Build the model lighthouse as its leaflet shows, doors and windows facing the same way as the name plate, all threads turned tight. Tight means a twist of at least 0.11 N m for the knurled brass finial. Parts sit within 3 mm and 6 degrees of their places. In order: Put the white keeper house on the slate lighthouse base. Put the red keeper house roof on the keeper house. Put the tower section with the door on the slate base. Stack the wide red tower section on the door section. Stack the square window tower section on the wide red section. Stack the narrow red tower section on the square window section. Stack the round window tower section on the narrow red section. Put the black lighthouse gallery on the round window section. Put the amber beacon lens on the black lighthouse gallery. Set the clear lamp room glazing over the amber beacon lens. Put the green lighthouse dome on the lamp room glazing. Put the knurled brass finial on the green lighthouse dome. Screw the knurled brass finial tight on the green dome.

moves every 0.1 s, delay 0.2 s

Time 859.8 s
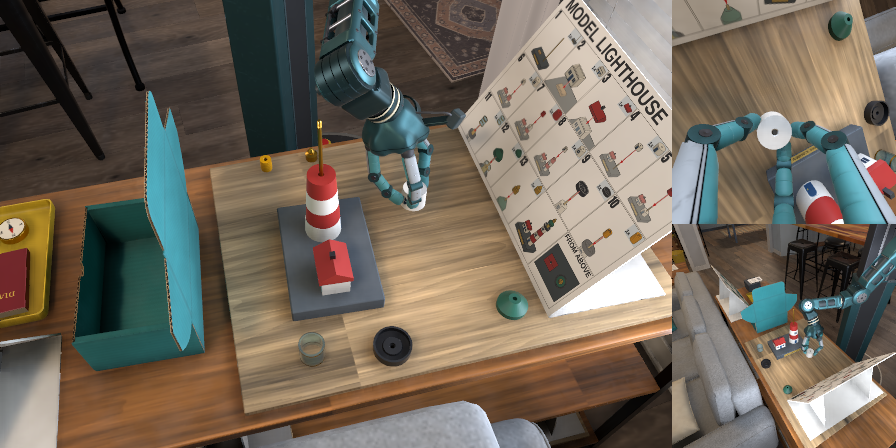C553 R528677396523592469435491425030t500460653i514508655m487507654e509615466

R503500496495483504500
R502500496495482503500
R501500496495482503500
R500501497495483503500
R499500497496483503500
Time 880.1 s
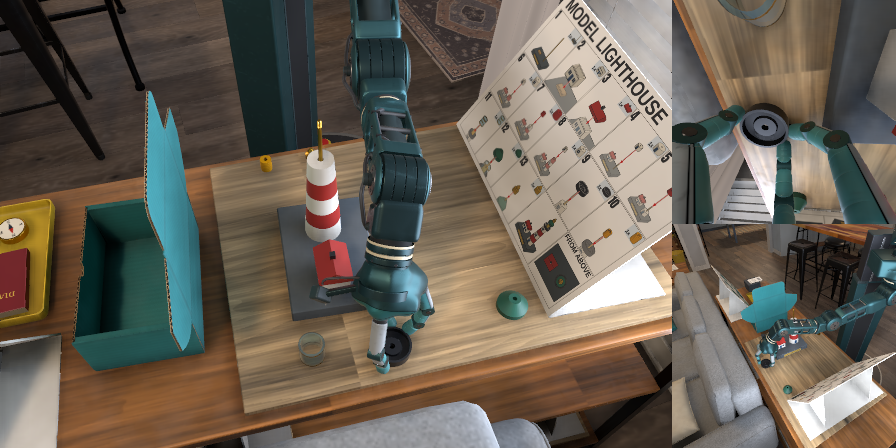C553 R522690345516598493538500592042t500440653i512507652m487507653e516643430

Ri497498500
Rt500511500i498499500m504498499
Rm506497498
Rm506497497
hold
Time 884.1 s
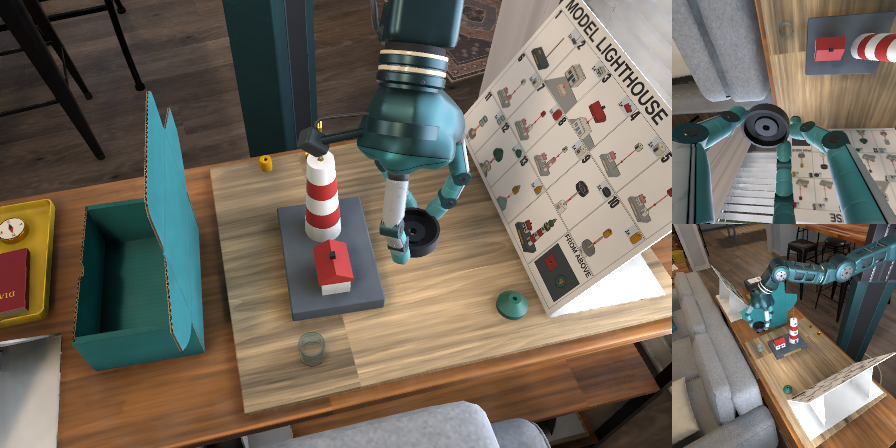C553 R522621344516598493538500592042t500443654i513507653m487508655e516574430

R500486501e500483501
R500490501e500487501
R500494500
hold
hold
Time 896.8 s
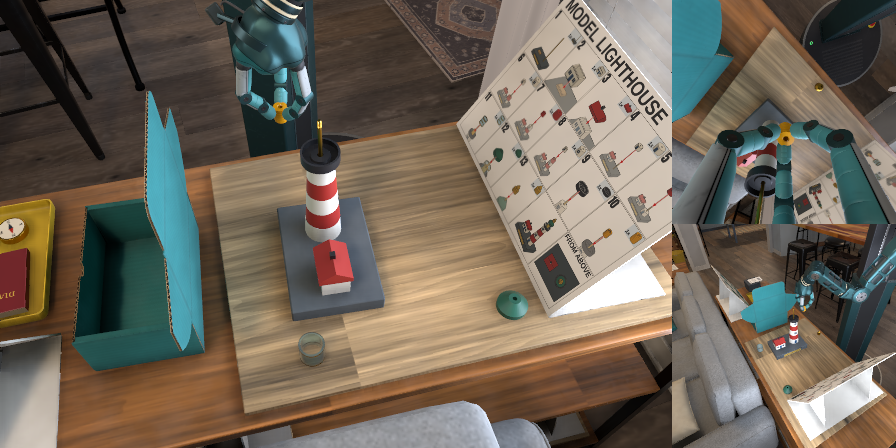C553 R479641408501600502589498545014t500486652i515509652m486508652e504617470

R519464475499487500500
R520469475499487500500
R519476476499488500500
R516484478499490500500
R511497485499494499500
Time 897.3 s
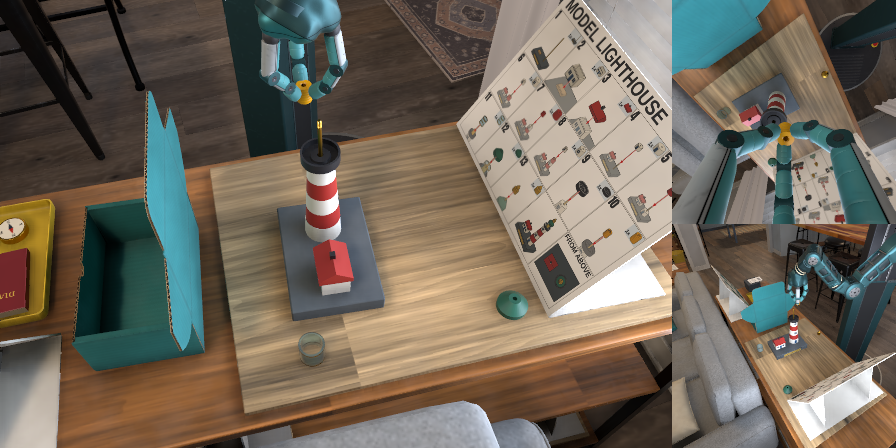C553 R490619393500600501573500568014t500486652i515509652m486508652e507606455

R506508493499497499500
R502508498
hold
hold
R500501500
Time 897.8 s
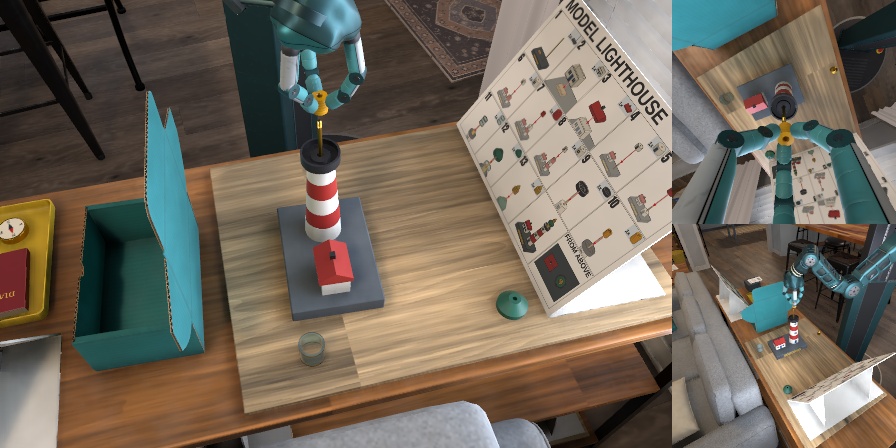C553 R494619388500600500567500574014t500486652i515509652m486508652e509603452

R500502499
R500503499501500500500
R500504499
R499503499501500500500
R499504499502500500500
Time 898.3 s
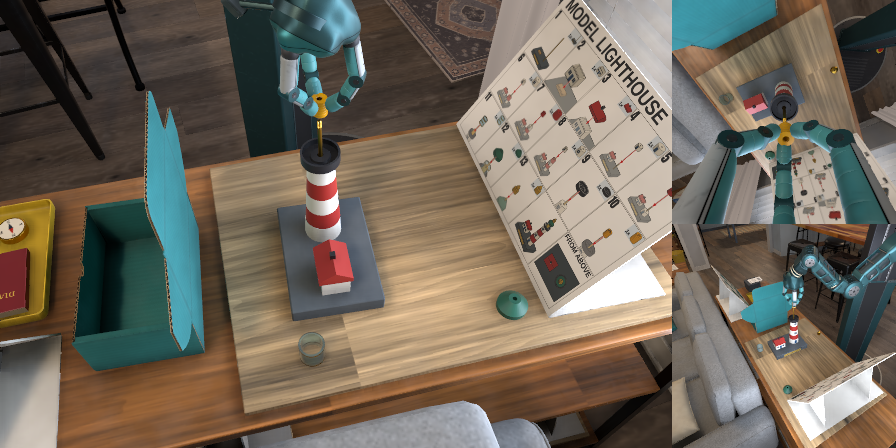C553 R494620387500600501567499574014t500486652i515509652m486508652e509603452

R500504499
R500504499
R500504500
R500504500
R500505500
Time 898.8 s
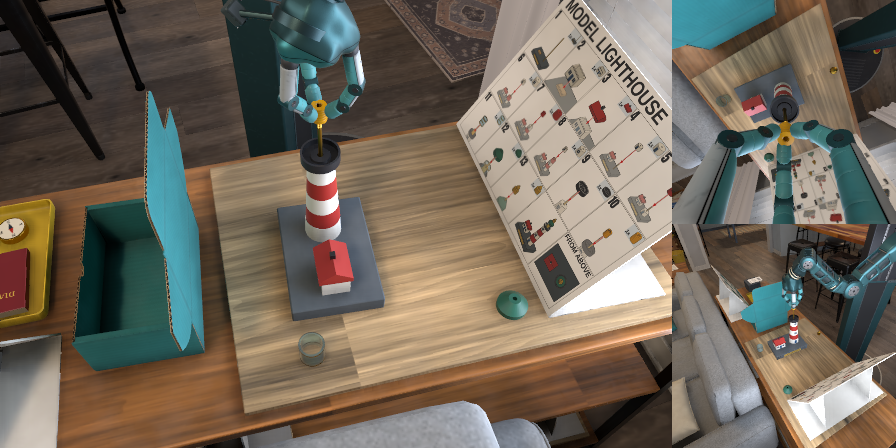C553 R494622387500600503567498574014t500486652i515509652m486508652e509603452

R500505501
R500505501
hold
R500501499
hold
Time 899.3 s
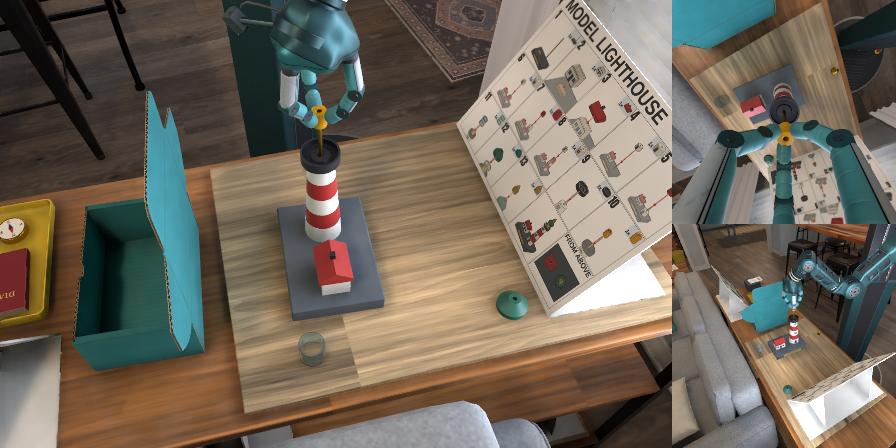C553 R494625387500600503567498574014t500486652i515509652m486508652e509604453

hold
R500507500
R500515500
R500520500
R500522499
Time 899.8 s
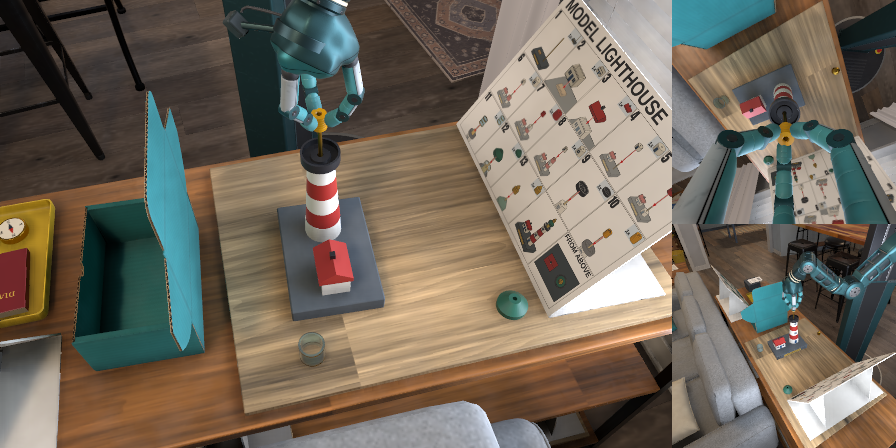C553 R494627387500600503567498574014t500486652i515509652m486508652e509604453

R500521499
R500518499
R500513499
R500509499
hold
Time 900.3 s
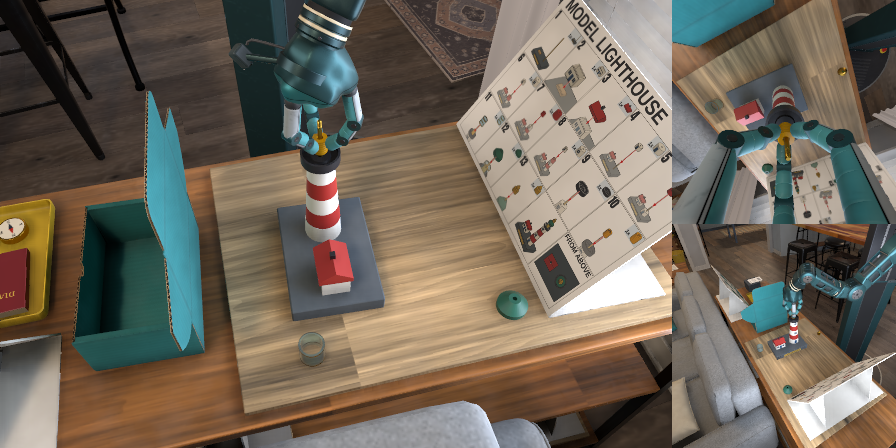C553 R494637387500600503567498574014t500487652i515509652m486508652e509608457

R500502500
hold
hold
Rt500507497i491495496m509495496
Rt500502499i497498499m503498499
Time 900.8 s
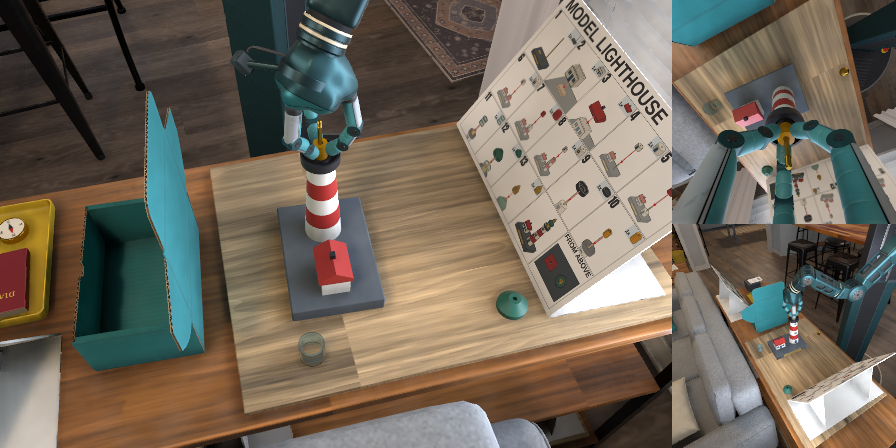C553 R494639387500600503567498574014t500487652i515509652m486508652e509609458

Rt500499500i501500500m499500500
Rt500499500
Rt500498500i501501500m499501500
Rt500498500i502501500m498501500
Rt500494500i504503500m495503500
Rt500491500i507504500m494504500
Ri505503500
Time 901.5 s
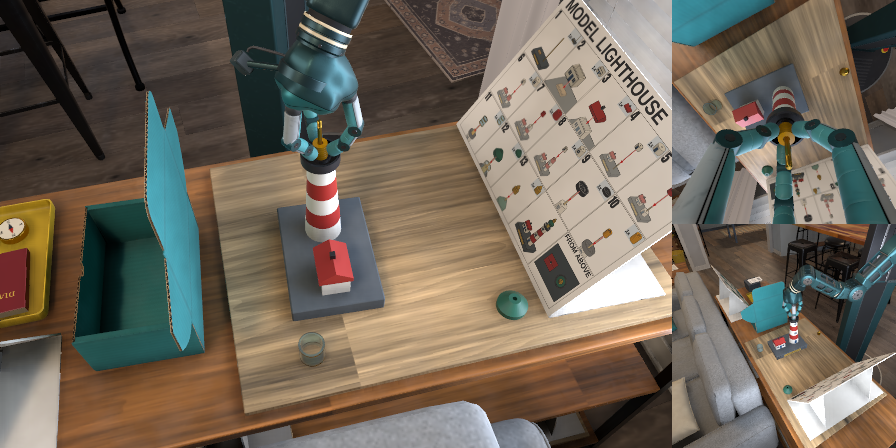C553 R494639387500600503567498574019t500484653i517510652m484509653e509609458

Ri502501500
Ri499499500
hold
hold
R501488500
R500476499
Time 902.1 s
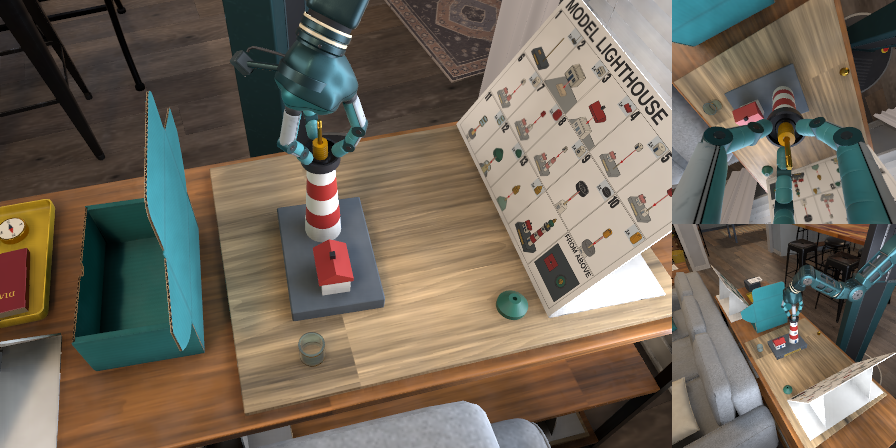C553 R494639387500600503567498574033t500475653i522512652m478512653e509609458

R498467494499499502500
R496464487499497503500
R496466474498494505500
R496472462496491508500
R498479454494489509500
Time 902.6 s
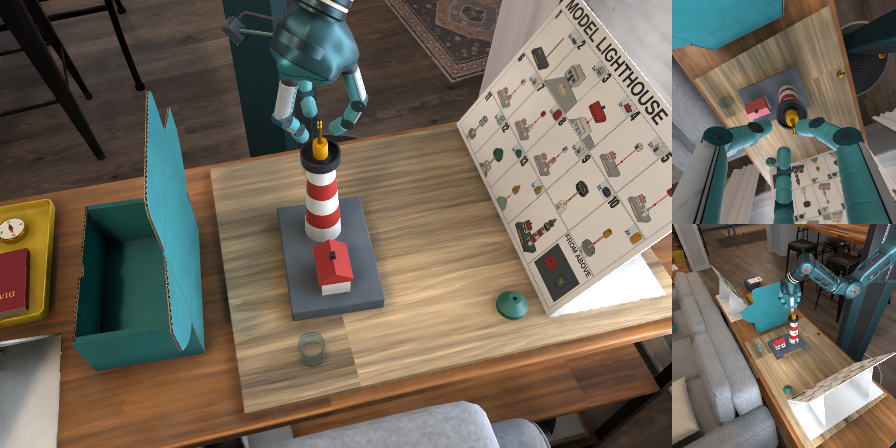C553 R493626384498600501566500575033t500475653i521512652m478513653e509604453

R500484451494488509500
R501486451493488510500
R502488451492487510500
R504489453492487509500
R504490457493488508500
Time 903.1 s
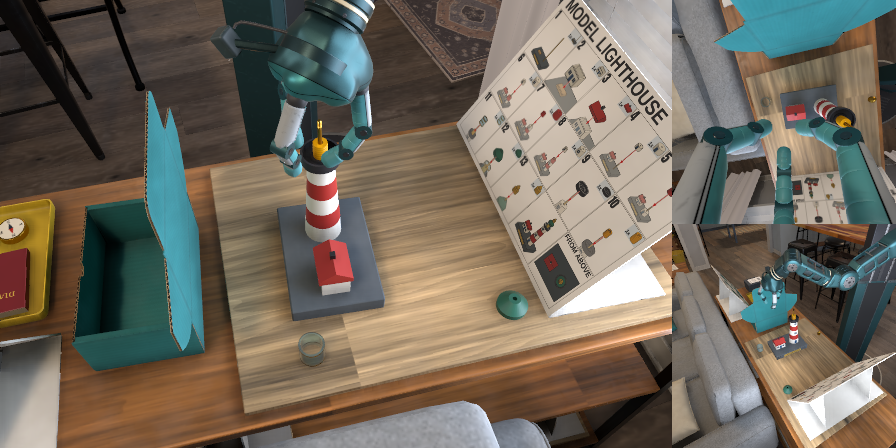C553 R492614357481598489546519587033t500475653i521512652m478513653e511588441

R504492465493489508500
R504494472493490507500
R503495478495492505500
R503495484496495503500
R502498491497497502500
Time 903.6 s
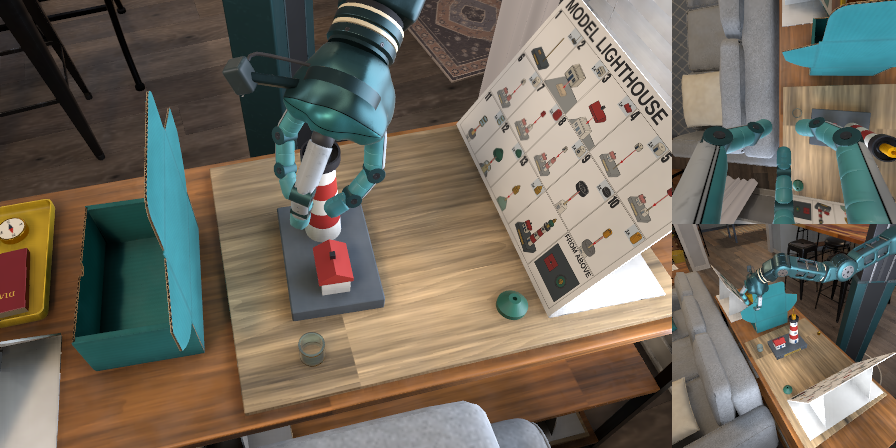C553 R494610337471592474524533591033t500475653i521512652m478513653e514575434

hold
hold
hold
hold
R500502500
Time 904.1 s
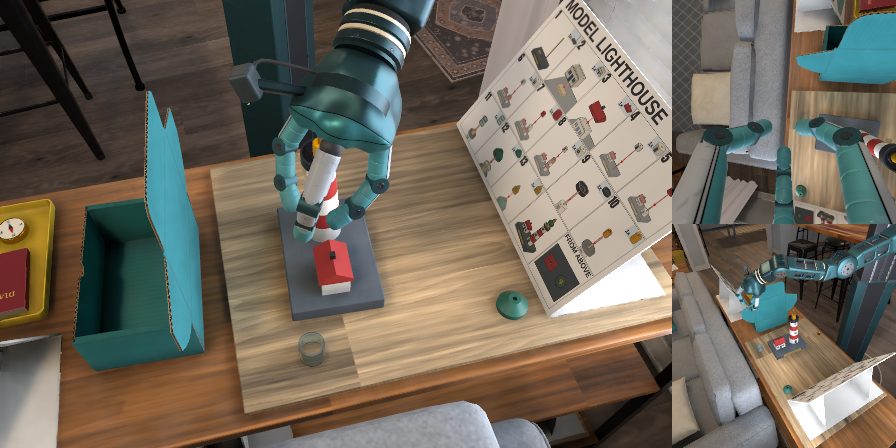C553 R494609334470591470520537591033t500475653i521512652m478513653e514572433

R500506500e500506500
R500511500e500512500
R500515501e500517500
R500518500e500518500
R500522500e500520500
R500524500e500521500
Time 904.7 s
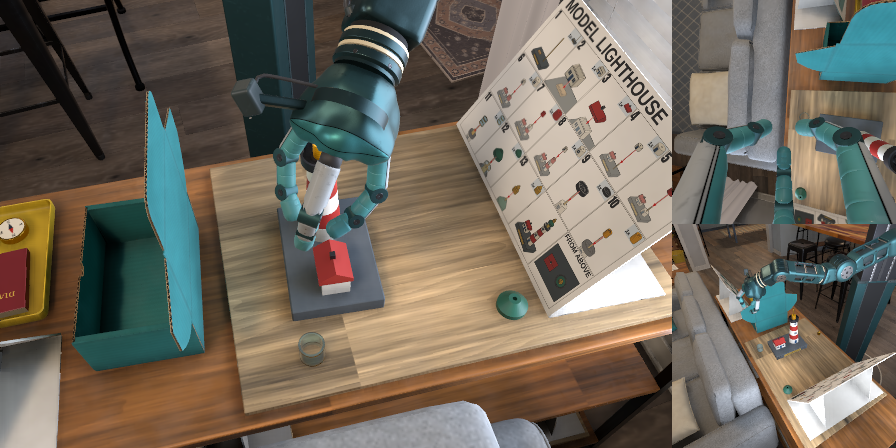C553 R494612334470591470520537591033t500475653i521512652m478513653e514576433

R500524500e500521500
R500521500e500521500
R500520500e500521500
R500519500e500521500
R500521501e500522500
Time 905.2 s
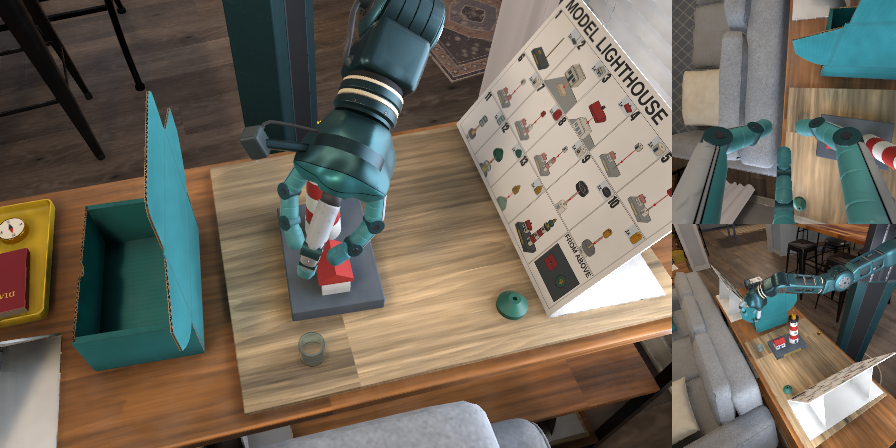C553 R494626334470591470520537591033t500475653i521512652m478513653e514588433

R500520501e500521500
R500520500e500519500
R500519500e500519499
R500520500e500520500
R500520500e500520500
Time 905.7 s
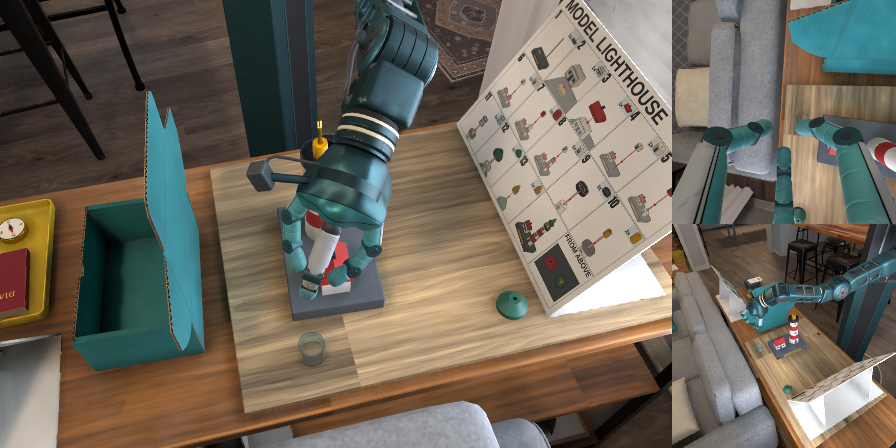C553 R494637334470591470520537591033t500475653i521512652m478513653e514599433

R500519500e500520500
R500520500e500520500
R500520500e500520500
R500520501e500521500
R500519501e500520500
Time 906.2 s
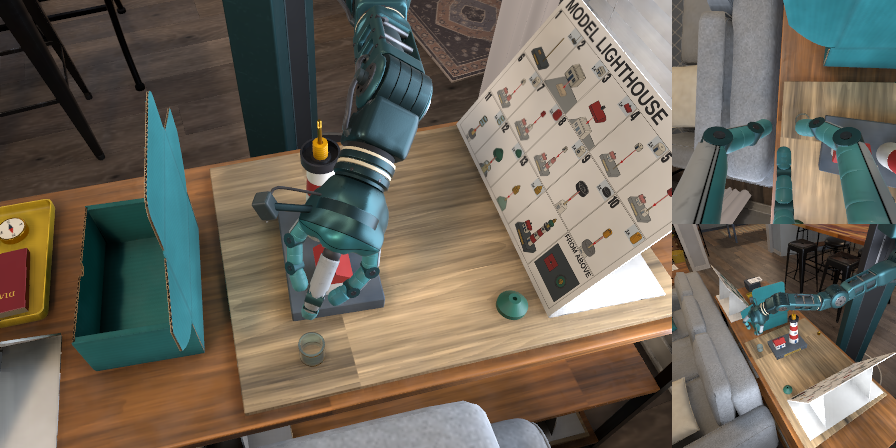C553 R494648334470590470520537591033t500475653i521512652m478513653e514610433

R500518500e500518500
R500518500e500518499
R500519500e500519500
R501519500e500519500
R501518500e500519500
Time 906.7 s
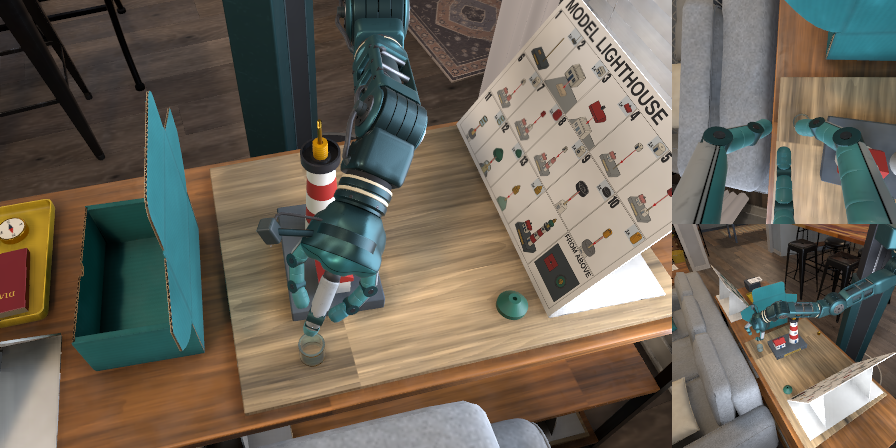C553 R494658334470591470520537591033t500475653i521512652m478513653e514621433

R500519500e500520500
R500521500e500521500
R500521500e500521500
R500518500e500520500
R500514501e500519500
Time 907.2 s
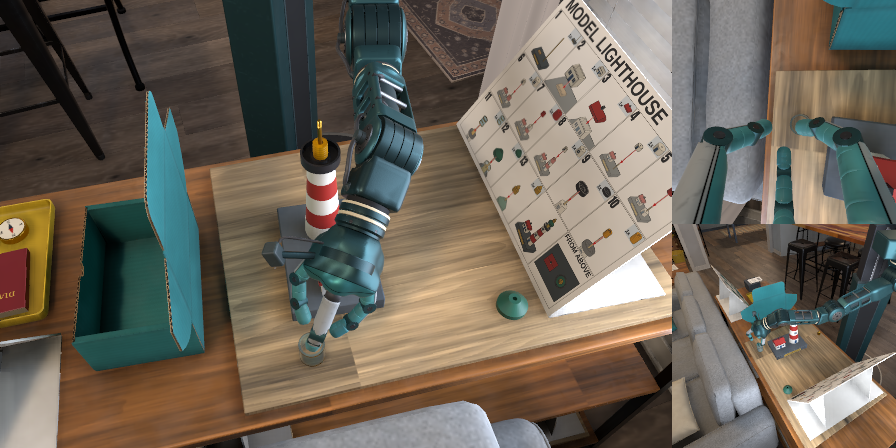C553 R494669334470591470520537591033t500475653i521512652m478513653e514631433

R500510501e500514500
R500506500e500507499
hold
hold
hold
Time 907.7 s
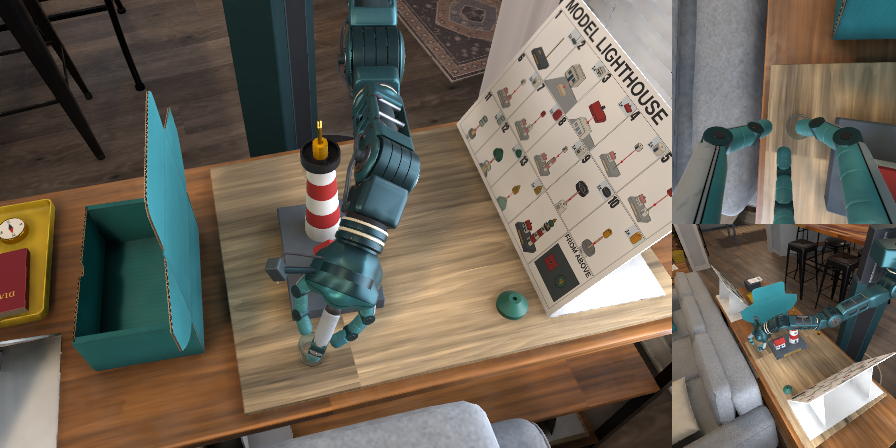C553 R494676334470591470520537591033t500475653i521512652m478513653e514640433

hold
Rt500505500i509505500m505497500
Ri512507501
Ri512507501m504498500
Ri512507500
Ri511506500
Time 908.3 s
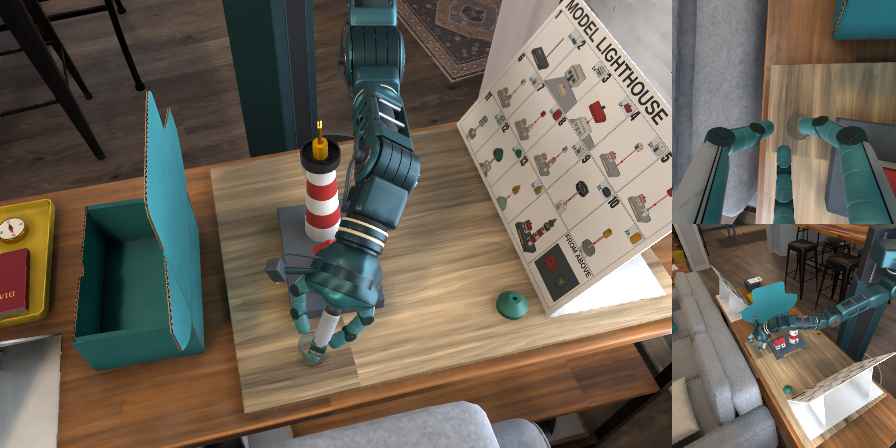C553 R494676334470591470520537591033t500479653i527516653m481511653e514640433

Ri508505499
hold
hold
hold
R500508501
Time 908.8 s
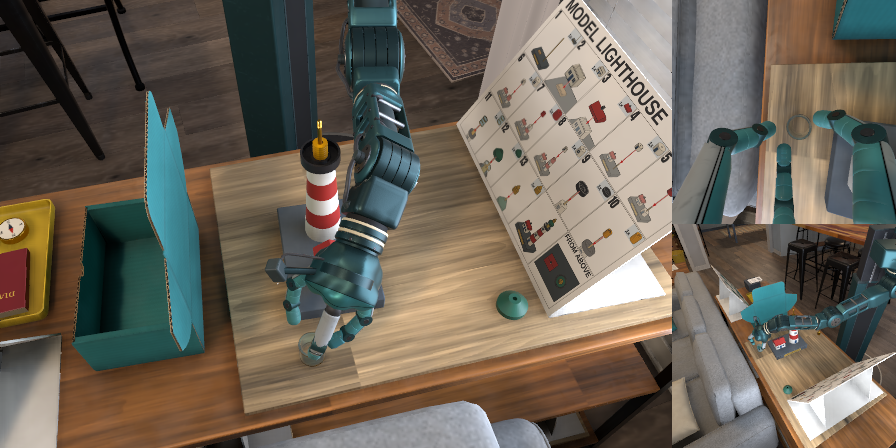C553 R494676334470591470520537591042t500480653i541524653m483510653e514640433

R501517501
R501521501
R501519500
R500515501
R499511502
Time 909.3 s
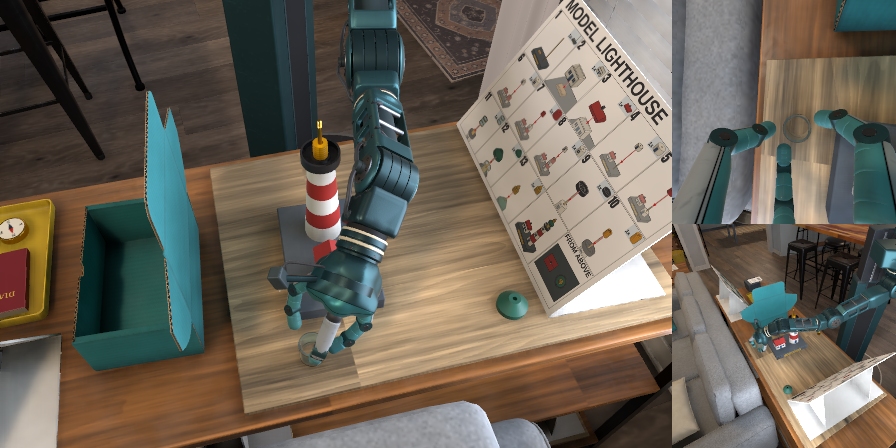C553 R494682334470591470520537591042t500480653i542524652m483510653e514641433

R498507502
R498504502
R499501501
hold
hold
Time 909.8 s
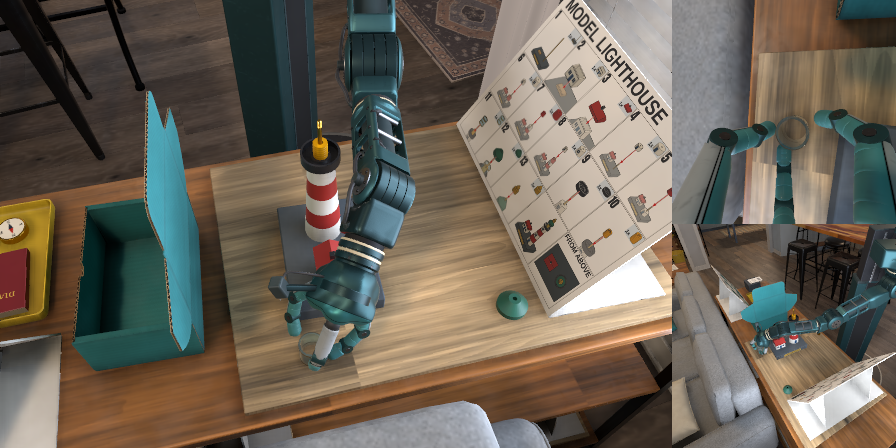C553 R494687335470590470520537591042t500480653i542524652m483510653e514644434

Rt500504500i496498500m503499500
hold
Rt500504500
Rt500503500i497498501m503498500
Ri497498501m503498500
Ri497498501
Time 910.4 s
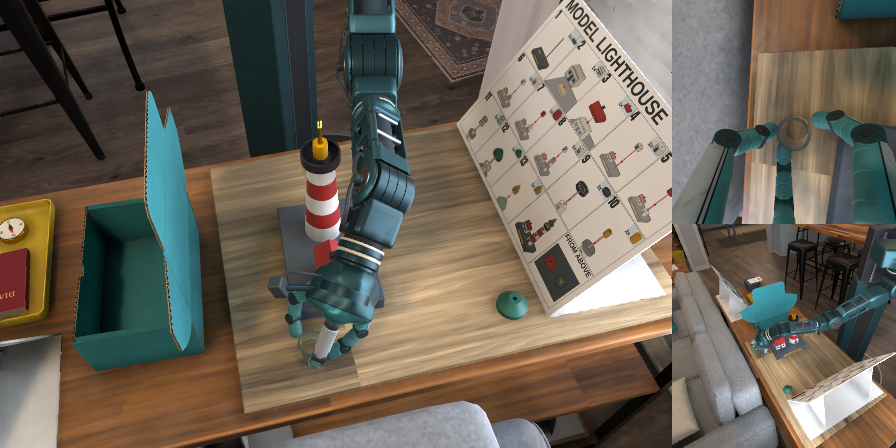C553 R494688335470591470520537591036t500484653i539522652m485509653e514644434

Ri496498500
Ri495497500
Ri494497499m502499499
Rt500501499m502499498
Rt500502499
Rm503498498
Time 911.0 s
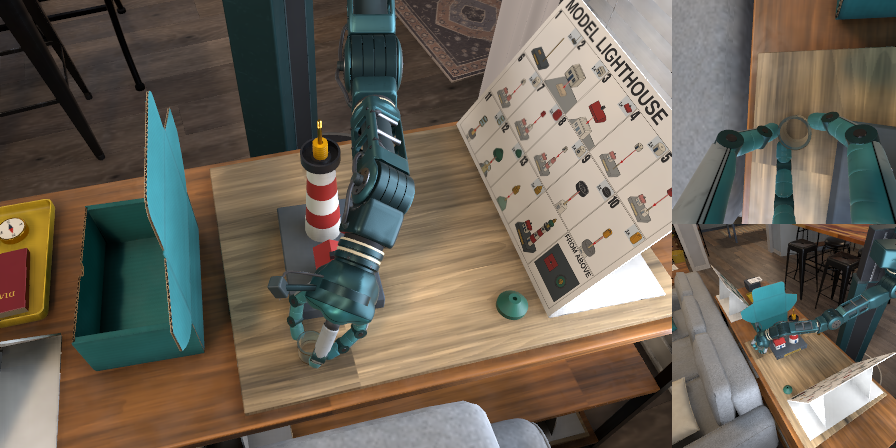C553 R494688335470591470520537591030t500485653i535520653m487507653e514644434

R500498500t500503499
R500488500
R500476501
R499465505501503500500
R498458510502507500500
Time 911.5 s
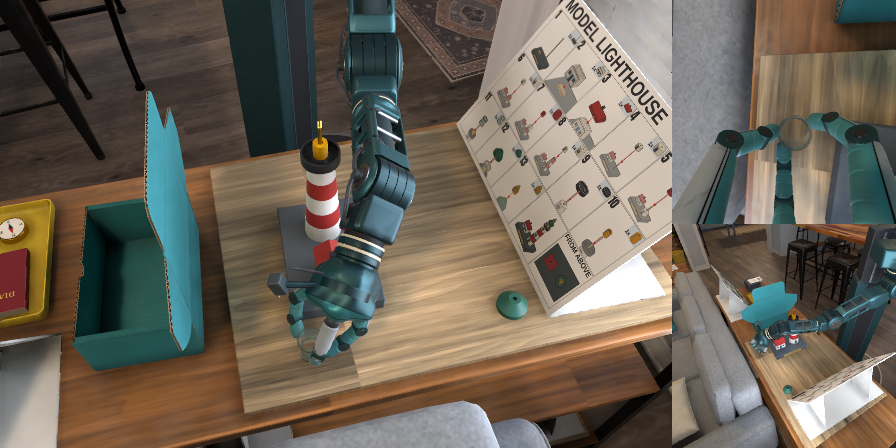C553 R494684335470590470520537591029t500486652i535520653m487507652e514644434

R498452514502511501500
R499451519502513501500
R499451522501514501500
R498453525501515501500
R498453527501515502500
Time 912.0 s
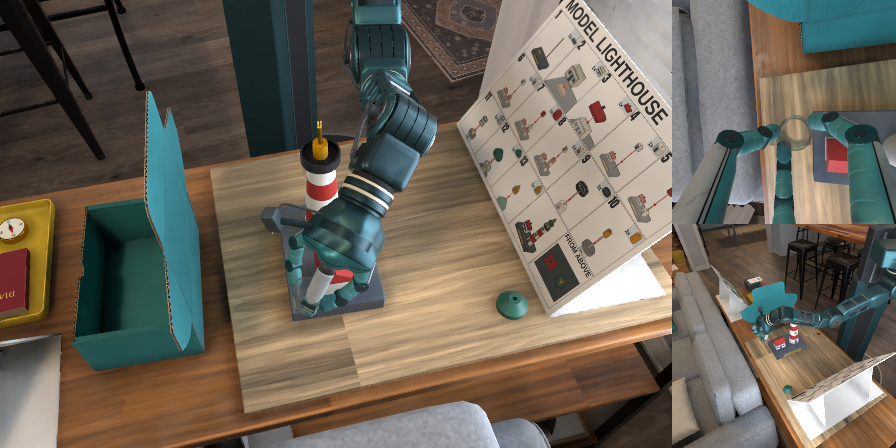C553 R493660342465591477535535587029t500486652i535520653m487507652e516639432

R499454529501516502500
R500455531501516501500
R501456533500517500500
R501459535500517501500
R502462536500517501500
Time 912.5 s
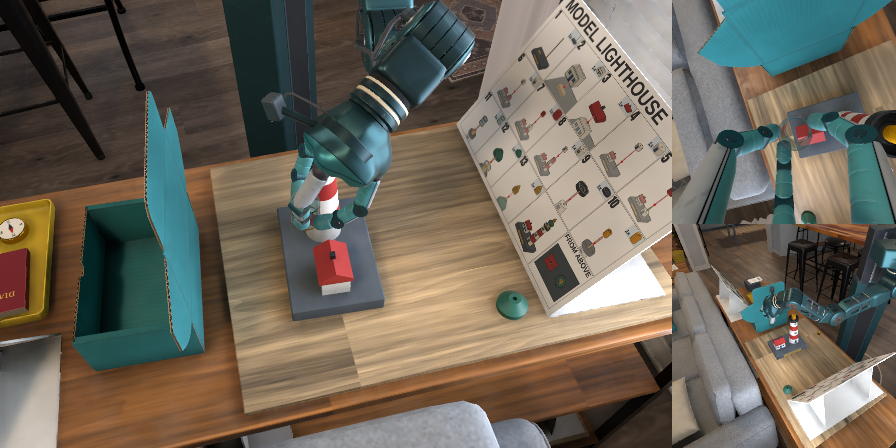C553 R492638356459590487555536576029t500486652i535520653m487507652e520631430

R503466537499518500500
R504472537499518500500
R505481534500515499500
R505489528500513499500
R503500518501509500500
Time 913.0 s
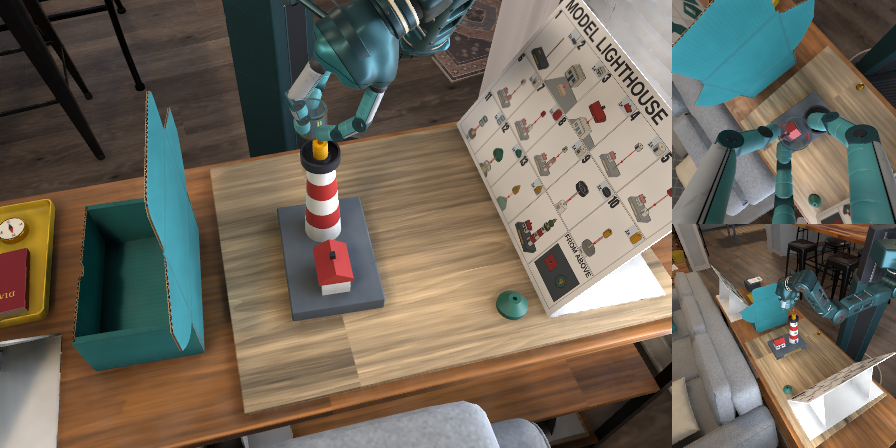C553 R493619376457590498576537554029t500486652i535520653m487507652e525623429

R501509509501505500500
R500509503
hold
hold
hold
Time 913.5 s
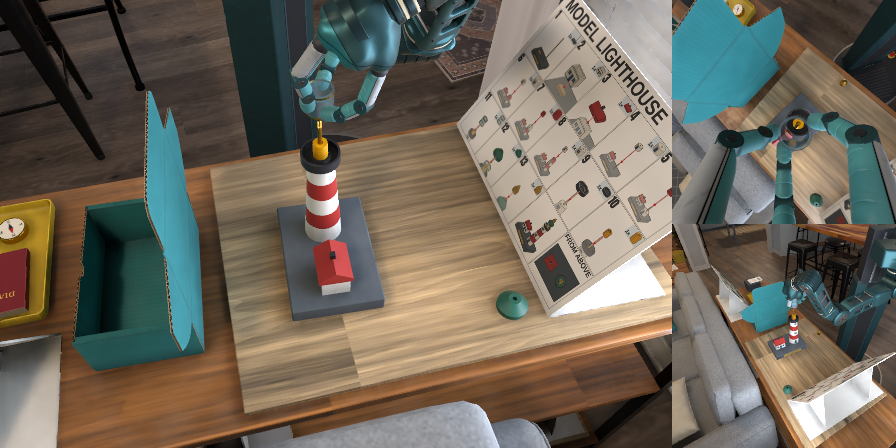C553 R495619385458591503583536543029t500486652i535520653m487507652e527625430

R500508500501500500500
R500517499502500500500
R499522499503500499500
R499521499503500499500
R500521499
R500521499502500499500
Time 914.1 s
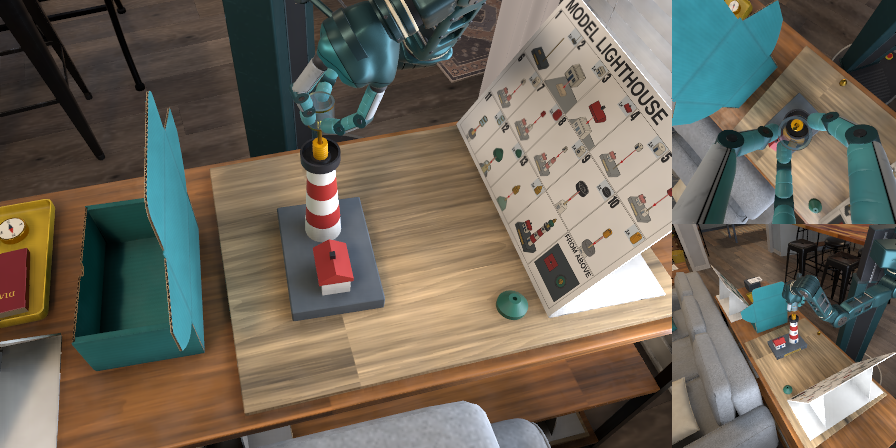C553 R495624384459591506583535543029t500486652i535520653m487507652e526629431

R500520499502500499500
R499519499502500499500
R499512500
hold
hold
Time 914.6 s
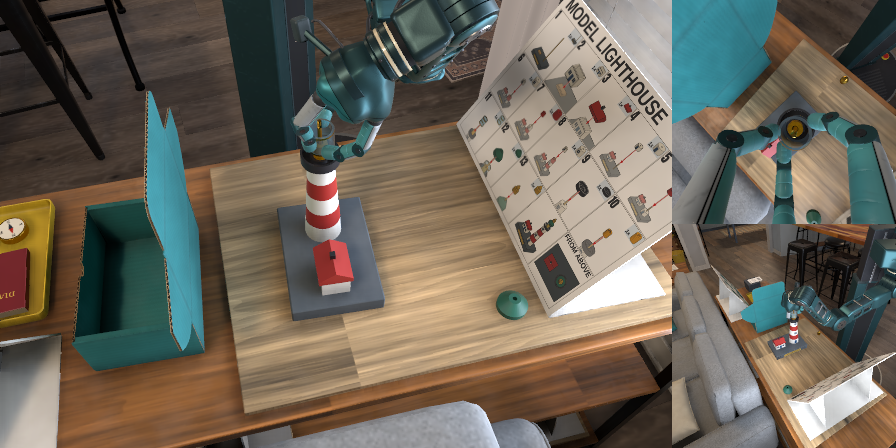C553 R495636384460591510584532545029t500486652i535520653m487507652e525636432

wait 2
R500500499
R500501499
R500503500501500501500
R501505501
R501505500500500500500
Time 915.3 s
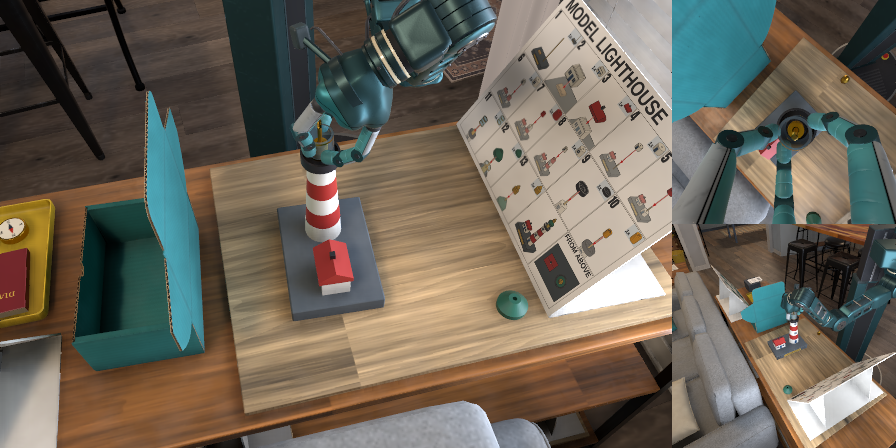C553 R494637384460591510584531545029t500486652i535520653m487507652e525636432

R500505500
R499504500
hold
Rt500499500m501499499
Rt500498501
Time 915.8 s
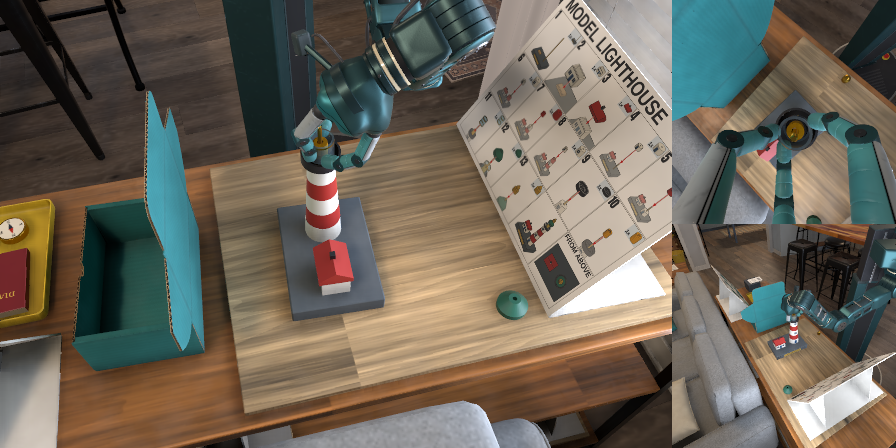C553 R495639384460591510583532545028t500487652i535520653m488507652e525638433

Rm501499500
Rt500497499i505503500m497501500
Rt500497499i506503501
Ri506504501
Rt500497500i504503500m497501499
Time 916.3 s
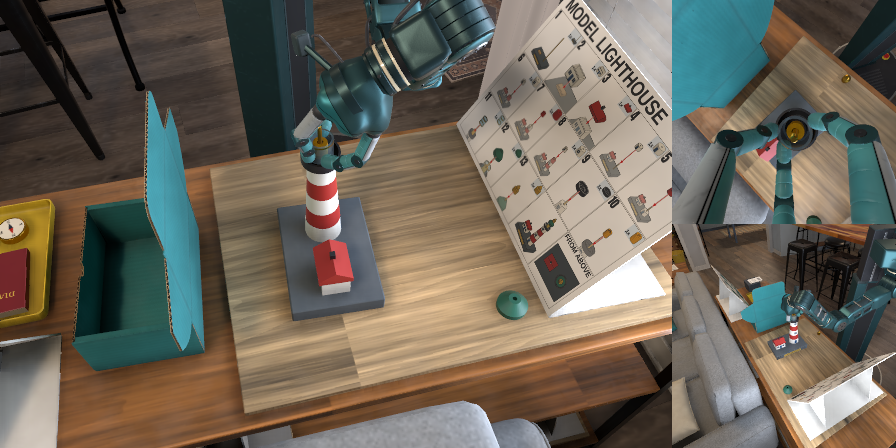C553 R495640384460591510583532545030t500484653i536521653m488507651e525638433

Ri501501500m497502500
Ri499500499
Rm495503502
Rm494503502
hold
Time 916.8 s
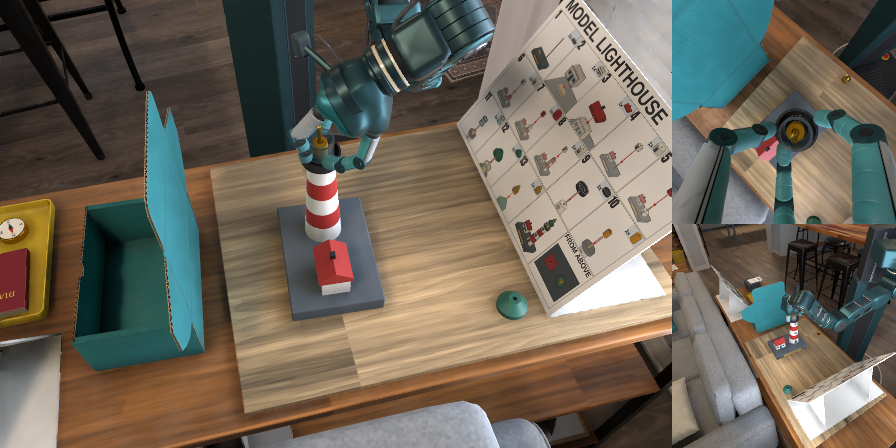C553 R494640384460591510583531545039t500480652i542524654m487508649e525638433

Rm495503502
hold
hold
R504492498m496502502
R508483496m497502502
